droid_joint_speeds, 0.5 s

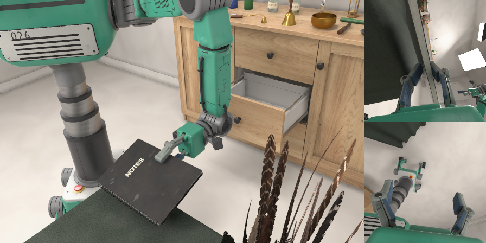R joints 151 35 53 124 -47 -72 65, 353 -190 1036, 0 0 -100, 0 -100 0, 116. L joints 112 29 -13 112 -74 93 -92, 490 343 820, 74 -68 -1, 1 0 100, 14. Torso joints 222. Base. Camera 1100 417 1314, -85 -2 -53, 2 100 -8

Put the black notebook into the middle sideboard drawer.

[0.00, 0.00, 0.00, 0.00, 0.00, 0.00, 0.00, 0.00, 0.43, 0.11, -0.52, 0.37, 0.21, -0.13, 0.16, 1.00, 0.000, 0.000, 0.000, 0.000]
